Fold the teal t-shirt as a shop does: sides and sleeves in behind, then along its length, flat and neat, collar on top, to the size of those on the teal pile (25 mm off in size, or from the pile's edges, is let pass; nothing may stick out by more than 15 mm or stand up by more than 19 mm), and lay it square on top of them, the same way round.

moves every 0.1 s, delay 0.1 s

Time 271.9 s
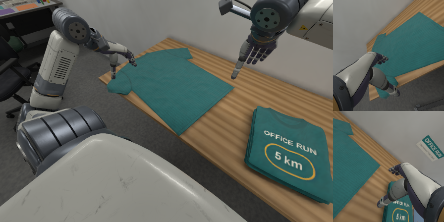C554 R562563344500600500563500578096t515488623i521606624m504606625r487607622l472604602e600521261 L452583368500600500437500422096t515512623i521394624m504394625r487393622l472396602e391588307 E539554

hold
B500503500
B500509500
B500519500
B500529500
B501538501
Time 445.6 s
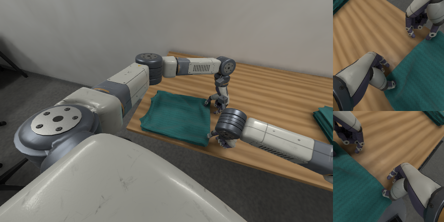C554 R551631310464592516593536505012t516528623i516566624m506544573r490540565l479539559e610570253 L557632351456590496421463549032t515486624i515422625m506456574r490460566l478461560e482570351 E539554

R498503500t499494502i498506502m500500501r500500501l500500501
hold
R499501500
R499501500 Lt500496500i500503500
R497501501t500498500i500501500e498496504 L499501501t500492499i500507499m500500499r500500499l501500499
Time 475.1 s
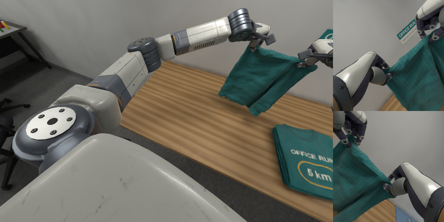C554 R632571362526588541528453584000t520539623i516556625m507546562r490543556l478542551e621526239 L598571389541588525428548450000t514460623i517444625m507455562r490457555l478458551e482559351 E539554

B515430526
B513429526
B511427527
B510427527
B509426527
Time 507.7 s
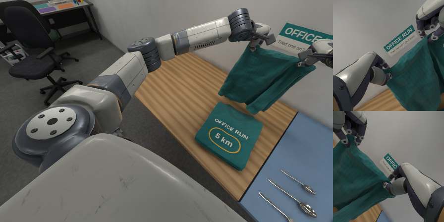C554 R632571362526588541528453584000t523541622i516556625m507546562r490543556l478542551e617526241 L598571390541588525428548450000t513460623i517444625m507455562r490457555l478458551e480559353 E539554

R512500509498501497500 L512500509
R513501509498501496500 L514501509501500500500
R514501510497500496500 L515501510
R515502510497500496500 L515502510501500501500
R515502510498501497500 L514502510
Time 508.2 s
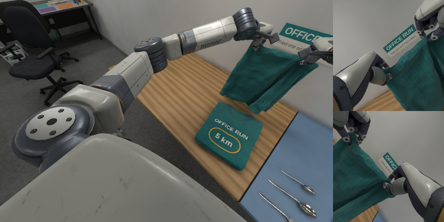C554 R638572366531588537525455586000t523541622i516556625m507546562r490543556l478542551e614526247 L604572394541588525428548450000t513460623i517444625m507455562r490457555l478458551e488557351 E539554

R514504509498501497500 L514503510501500501500
R513505508498500497500 L513504509
R512505507497500497500e492504513 L512505508501501500500
R510506506498500497500e493504512 L509506507
R507505505499500497500 L506506506501500500500
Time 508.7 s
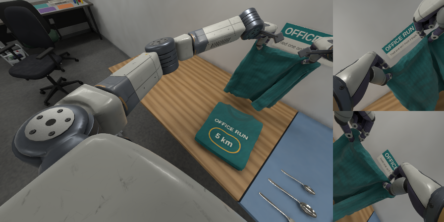C554 R645574370535588533524458587000t523541622i516556625m507546562r490543556l478542551e610529253 L611574398540588526427548451000t513460623i517444625m507455562r490457555l478458551e497556347 E539554

R504507503 L504507503
R503507501 L502507502
R501509500 L501509500
R500510500 L500511500501500500500
R499512499500500499500 L498513499
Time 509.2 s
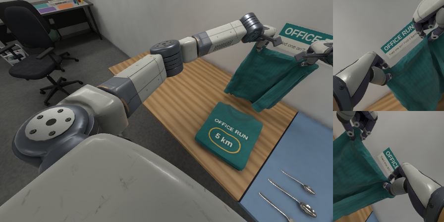C554 R647578372537587533523457588000t523541622i516556625m507546562r490543556l478542551e610531254 L613577400540588526427548451000t513460623i517444625m507455562r490457555l478458551e499557346 E539554

R499513498501500498500 L497513498501500499500
R498514497 L497513497501500499500
R497513496501500499500 L497513496502500499500
R498511496e503504497 L497511497
R497509496501500499500e503503497 L497509497501500499500e492505502
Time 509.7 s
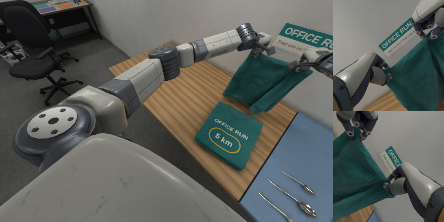C554 R646585370539586534522456587000t523542622i516556625m507546562r490543556l478542551e612535253 L612585398541587528427550453000t513460623i517444625m507455562r490457555l478458551e496563347 E539554

L498505498
L498501499
hold
hold
hold
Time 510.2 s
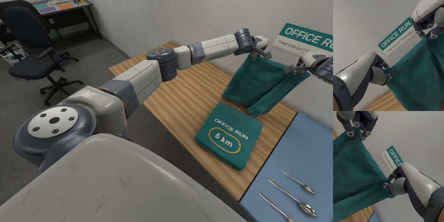C554 R645586370539585534521455587000t523542622i516556625m507546562r490543556l478542551e612535252 L611586398542586529428551453000t513460623i517444625m507455562r490457555l478458551e494563347 E539554

hold
hold
R500500499
hold
hold
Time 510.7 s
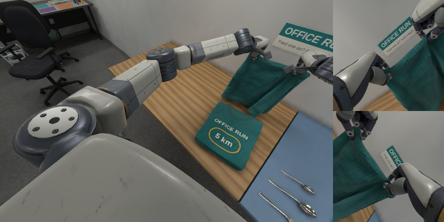C554 R645586370539585534521455587000t523542622i516556625m507546562r490543556l478542551e612535252 L611586398542586529428551453000t513460623i517444625m507455562r490457555l478458551e494563347 E539554

L500500500
hold
hold
hold
R498500497 L497500497
R495500494 L495500494
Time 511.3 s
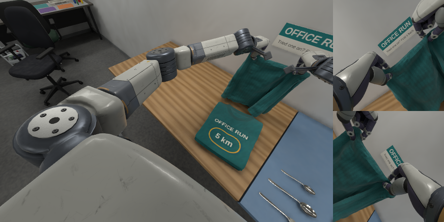C554 R645587369539585534521455587000t523542622i516556625m507546562r490543556l478542551e613535252 L611587397542586529428551453000t513460623i517444625m507455562r490457555l478458551e494563347 E539554

R493500491 L492500491
R491500489 L491501489
R490501487501500500500 L489501488
R489501487 L489501487
R489502486 L488501486
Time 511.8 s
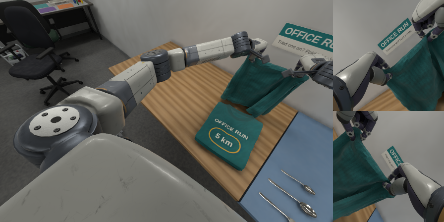C554 R640587364539585535521454586000t523542622i516556625m507546562r490543556l478542551e617535246 L606587392542586529428551453000t513460623i517444625m507455562r490457555l478458551e488567350 E539554

R488502485e507496486 L488502485501500499500
R488502484 L487503485
R488501484501500499500 L487502484
R487502483 L487503484
R487503483 L487502483501500500500e485504503
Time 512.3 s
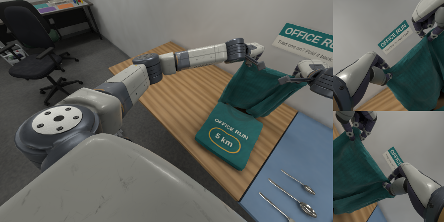C554 R634588356540584536521453586000t523542622i516556625m507546562r490543556l478542551e621535239 L600588384543585530428552453000t513460623i517444625m507455562r490457555l478458551e480571351 E539554

R488503484 L487503484
R488503485501500499500 L487503485501500499500
R488503485 L488503486
R489503486501499499500 L489503486501500499500
R490503487e504501490 L490502487
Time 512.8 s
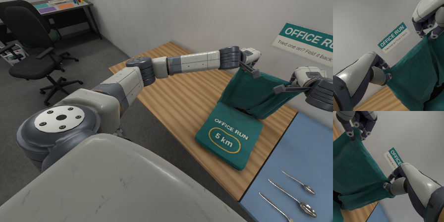C554 R629589350541583537520452585000t523542622i516556625m507546562r490543556l478542551e623536234 L595590378544584531429553454000t513460623i517444625m507455562r490457555l478458551e474574352 E539554

R491503488501500499500e503500492 L491503488
R492502490e502499494 L492502491501500500500
R494502492 L493502492
R496502495
hold
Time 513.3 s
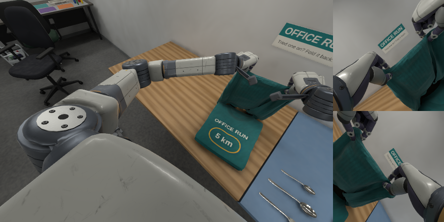C554 R625591344542583538520451585000t523542622i516556625m507546562r490543556l478542551e625537230 L591591373544584532429555455000t513460623i517444625m507455562r490457555l478458551e470577352 E539554

L500500500
hold
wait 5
R502497501499500501500 L501497501499500501500
R503494503497500502500 L503494503497500502500
R505491505496501503500 L504491505496500503500
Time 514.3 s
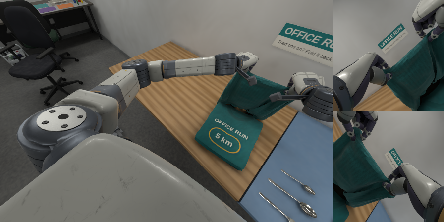C554 R625590345541583537520452585000t523542622i516556625m507546562r490543556l478542551e624535230 L591590373543585531429553454000t513460623i517444625m507455562r490457555l478458551e470575352 E539554

R506490506495501504500 L505490506495500504500
R507490506494502505500 L506489506494500505500
R507488506493502505500 L507488507494500505500
R507487506493501506500 L508488507493499506500
R508486507493501506500 L508487507492499506500e517478501
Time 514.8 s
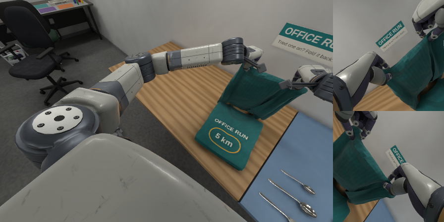C554 R628586347535590528525463589000t523541623i516556625m507546562r490543556l478542551e621528234 L594586375537590523425543450000t513461623i517444625m507455562r490457555l478458551e477568353 E539554

R509487507492502507500e488481513 L508487508492500507500
R509488508491502507500 L509487508492500507500
R509488508491502507500 L509488508491499507500
R510489508491502507500 L509489508491499507500t507465481
R510490507491502508500 L509490508491500508500
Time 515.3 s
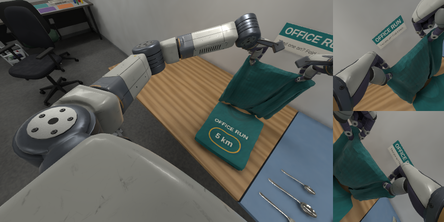C554 R632579351525596514531479593000t523541623i516556625m507546562r490543556l478542551e616522241 L598580379525596509422526444000t513461623i517444625m507455562r490457555l478458551e487558351 E539554

R510491507491502508500 L509490507491500508500
R509492506491502507500 L509491507491499508500
R509492506491502506500 L509491507492499507500
R508493506492502506500 L508493506493500506500
R507494505493501506500 L507494505493500506500
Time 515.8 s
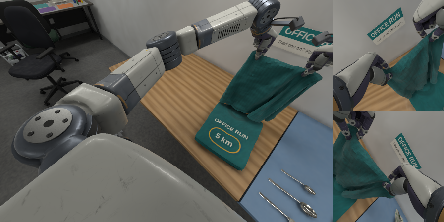C554 R636575354512599498536497593000t523541623i516556625m507546562r490543556l478542551e611525251 L602575382513599494420507441000t513461623i517445625m507455562r490457555l478458551e501549345 E539554

R506496504494501505500 L506495505494499506500t507464481
R505496503495501504500 L505496503495499504500
R503498501497501503500 L502498501497500502500
L500499501499500501500
hold
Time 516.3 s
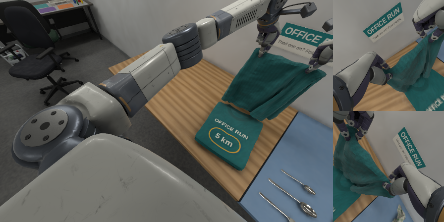C554 R638574355504599490537508593000t523541623i516556625m507546562r490543556l478542551e606528258 L604574383506599485420496440000t513461623i517445625m507455562r490457555l478458551e510543339 E539554

hold
hold
hold
hold
hold
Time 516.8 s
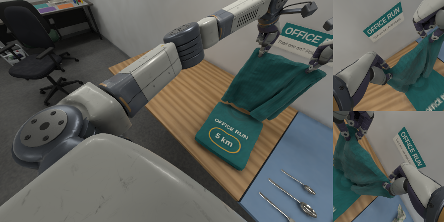C554 R638574355504599490537508592000t523541623i516556625m507546562r490543556l478542551e606528258 L604574383506599486420496440000t513461623i517445625m507455562r490457555l478458551e511543338 E539554

hold
hold
hold
hold
hold
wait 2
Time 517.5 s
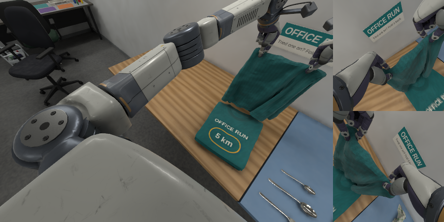C554 R638574355505599490537508592000t523541623i516556625m507546562r490543556l478542551e606528258 L604574383506599486420496440000t513461623i517445625m507455562r490457555l478458551e511543338 E539554

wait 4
R503500501502500498500 L502499501502500499500
R506500502504499496500 L505499502504500497500
R508500502505499495500 L507500502506500495500
R508499502506499495500 L508501502506501494500i507534479
R509500503507499494500e507494489 L509501503507501494500
R510500503508498494500e508496488 L509500504508500494500
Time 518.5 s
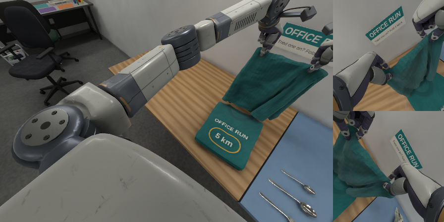C554 R641574356511599497536498593000t523541623i516556625m507546562r490543556l478542551e609527254 L607574384512599494420506441000t513461623i517445625m507455562r490457555l478458551e508546340 E539554

R510501503508498493500 L510501503509500493500
R511502503508498493500 L510501503509501493500
R510502504509498493500 L510502504508501493500
R511503504509498494500 L510503505508500493500
R510504503508499494500 L510504504508500493500
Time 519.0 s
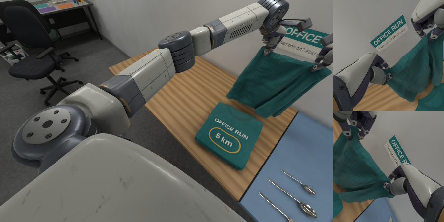C554 R647574359523597512532481593000t523541623i516556625m507546562r490543556l478542551e613528249 L613575387523597507421523443000t513461623i517445625m507455562r490457555l478458551e506551342 E539554

R510505503507499494500 L509505504508500494500
R509508503507499494500 L508508504507500494500
R508511503507499494500 L508510504507500494500
R507514503506499495500 L507513503506501495500e496508501
R507514503505499496500 L506515503505501496500
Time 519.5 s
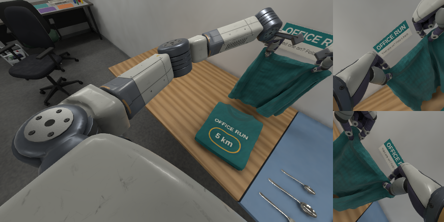C554 R652578361532592524527467590000t523541623i516556625m507546562r490543556l478542551e615530247 L618578389533592519424538448000t513461623i517445625m507455562r490457555l478458551e505556342 E539554

R506514503505499496500 L505514503505500496500
R505514502504499496500 L504514503504500496500
R504513501503499497500e501506501 L504513502504500497500
R503510501503500498500 L502510501503500498500
R499506498 L499506497
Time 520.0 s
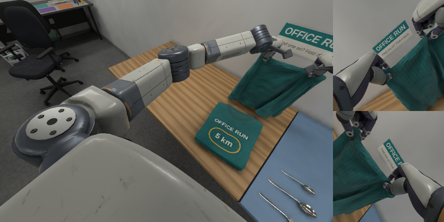C554 R654585362536588530524460588000t523542623i516556625m507546562r490543556l478542551e616534247 L620585391538589525426546451000t513461623i517444625m507455562r490457555l478458551e505560342 E539554

R496502494 L495502494
R493500491 L492500492
R491499489 L491499490
R490499488 L490500488
R490500487 L489501487
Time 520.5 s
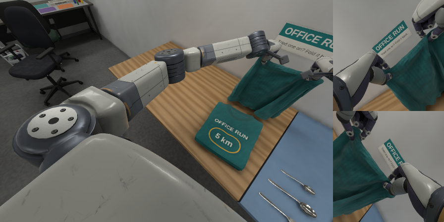C554 R652586359537587532524458588000t523542623i516556625m507546562r490543556l478542551e619534242 L618586387539588527427547451000t513461623i517444625m507455562r490457555l478458551e500563345 E539554

R489502486 L488502486
R488501485 L488501486
R487502484e507498483 L487502485
R487502484e506497484 L487502484
R487502483 L486502483
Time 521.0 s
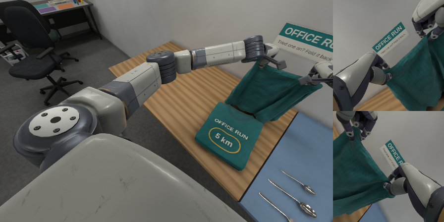C554 R646587352537587532523458587000t523542623i516556625m507546562r490543556l478542551e623534234 L612587380539588526427547451000t513461623i517444625m507455562r490457555l478458551e492567348 E539554

R486502483 L485502483
R486503482500500499500 L485503483500500499500e484506505
R486504482 L485503483501500499500e484505505
R485505482501499499500 L485505482
R485505482 L485505482501500499500
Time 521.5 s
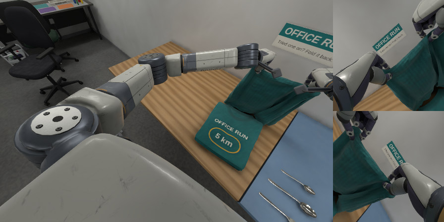C554 R639589343538587532523457587000t523542623i516556625m507546562r490543556l478542551e626535226 L605588371540587527427549452000t513461623i517444625m507455562r490457555l478458551e484570350 E539554

R486505482501500499500 L486505482501500499500
R487505483501500499500 L486505483
R487507484e503503489 L487506484501500499500
R488507485501500499500 L488507486
R488508486501500499500 L488509486501501499500
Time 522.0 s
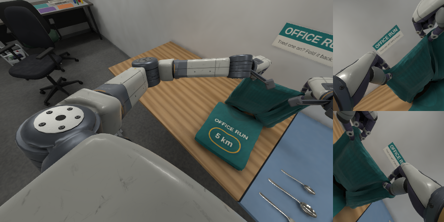C554 R632591335539585534522455587000t523542623i516556625m507546562r490543556l478542551e628538219 L598591363542586529428551452000t513461623i517444625m507455562r490457555l478458551e478575350 E539554

R489510487 L488509488
R490510488501500499500 L489510489501500499500
R491510490 L491510489
R492510491 L492510490501500500500
R492509492501499500500 L492509492502500500500e493504500
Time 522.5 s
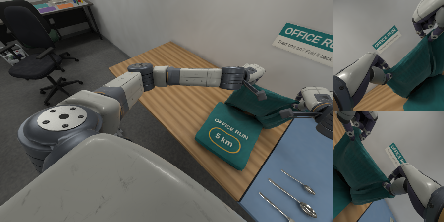C554 R627596329541584536521453586000t523542623i516556625m507546562r490543556l478542551e629542215 L593596357543585530429552453000t513461623i517444625m507455562r490457555l478458551e473580350 E539554

R493508493 L493509493
R494508493501500499500 L494508494
hold
hold
hold
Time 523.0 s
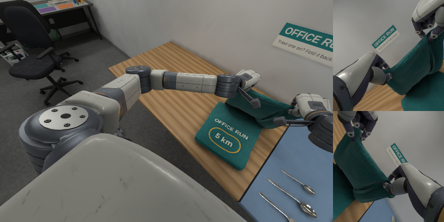C554 R624599326541583537520452585000t523542623i516556625m507546562r490543556l478542551e629545213 L590599354543585531429553454000t513461623i517444625m507455562r490457555l478458551e471581349 E539554

hold
hold
hold
hold
hold
hold
hold
hold
hold
hold
L499500500
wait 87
R498501501 L497501501
R495502502 L495502502
R492503502 L492503503
R490504503e499500507 L490503503
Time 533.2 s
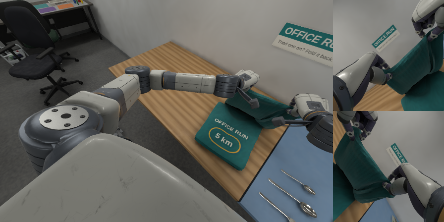C554 R624600327541583537520452585000t523542623i516556625m507546562r490543556l478542551e629545214 L589600355543585531429553454000t513461623i517444625m507455562r490457555l478458551e470581350 E539554

R489504503e499498508 L489504503
R489504504 L488504504
R488505504 L487505504
R488506503 L487506503
R487506503 L487506504
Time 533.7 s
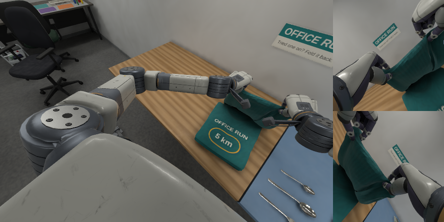C554 R618603329541583537520452585000t523542623i516556625m507546562r490543556l478542551e629547219 L583603356543585531429553454000t513461623i517444625m507455562r490457555l478458551e463583350 E539554

R487505503 L487505503
R488505503 L487505503501500499500
R488506502 L488506502
R489506502501500500500 L489506502
R490505502 L490505502
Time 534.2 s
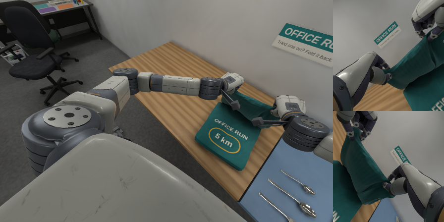C554 R612606330541583537520452585000t523542623i516556625m507546562r490543556l478542551e628550224 L577606358544584532429554455000t513461623i517444625m507455562r490457555l478458551e457584349 E539554

R492504501501500499500 L491504502501500499500
R493504501 L493503501
R496502500 L496502500
L498501500
hold
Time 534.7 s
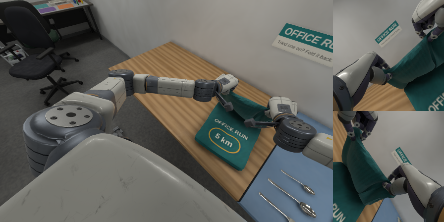C554 R608608330542583538520451585000t523542623i516556625m507546562r490543556l478542551e627551225 L574608359545583532430555455000t513461623i517444625m507455562r490457555l478458551e453585349 E539554

hold
hold
R500500500
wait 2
R498503497 L498502498
R496506495e500501500 L496506495
R495509492501499499500 L494509492
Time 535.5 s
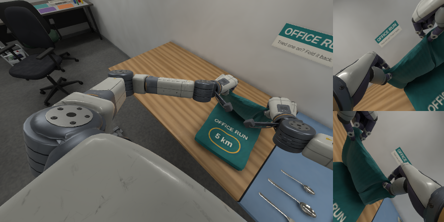C554 R607609330542583538520451585000t523542623i516556625m507546562r490543556l478542551e627552225 L573609358545584532430555455000t513461623i517444625m507455562r490457555l478458551e453586348 E539554

R494510491 L494510491501500499500
R494512490501500499500 L493511491e494506497
R493513489 L493513490501500499500e493506497
R493514489501500499500 L492514489502500499500
R492515488501500499500 L491515488
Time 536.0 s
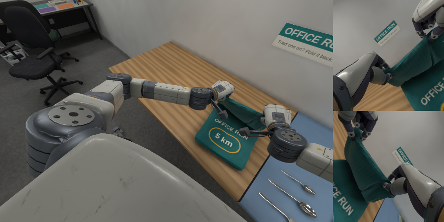C554 R604614325543581540518449584000t523542623i516556625m507546562r490543556l478542551e627556224 L570614353546582534430557456000t513461623i517444625m507455562r490457555l478458551e450589346 E539554

R491516487502500499500 L491516487502501499500
R491517486e500510497 L491516486
R491518486501499499500 L490517486502500499500
R491517486502499498500 L490517486502500498500
R490518485 L490519485
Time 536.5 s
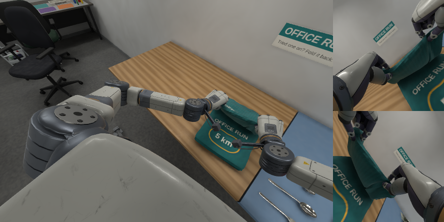C554 R600622318544579542517447583000t523542623i516556625m507546562r490543556l478542551e627562222 L566622346548580536431559458000t513461623i517444625m507455562r490457555l478458551e445595342 E539554

R490518485503500499500 L490518485501500498500
R490518485 L490518486502500498500
R491519485503500500500e497515496 L490518486502500498500e491511490
R491518485503500499500e497514497 L490518485502500498500e491509491
R491518486503500499500e497515497 L490518486501500498500
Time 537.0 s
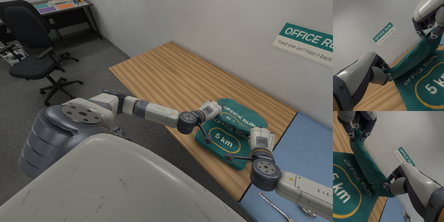C554 R595631311545577546516443580000t523542623i516556625m507546562r490543556l478542551e626570220 L561631339550578538433563460000t513461623i517444625m507455562r490457555l478458551e441601337 E539554

R490517486503500500500e496516496 L490518486501500498500
R490516486503500500500e496515496 L490517486501500498500
R491516486503500499500e496514497 L490516486501500498500
R491516487 L490515488501500498500
R491514488502499500500 L491514489501500498500
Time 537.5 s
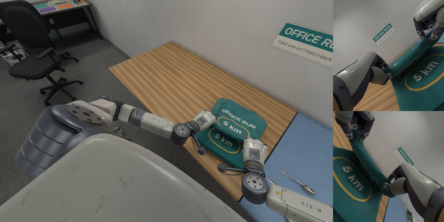C554 R591639305545574549515439578000t523542623i516556625m507546562r490543556l478542551e624576218 L557639333553576539435565461000t513461623i517444625m507455562r490457555l478458551e438605333 E539554

R492513489502499500500 L491513489502500498500
R493512489502500500500 L492511489
R493511490502500500500 L493510490501500499500
R494509492502500500500 L494509492
R495508493 L495509493500500499500
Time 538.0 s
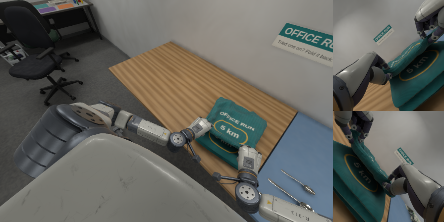C554 R587645299545573552515436576000t523542623i516556625m507546562r490543556l478542551e622583216 L553645328554573541437568462000t513461623i517444625m507455562r490457555l478458551e434609327 E539554

R497504496 L497505496
L498502498
hold
hold
hold
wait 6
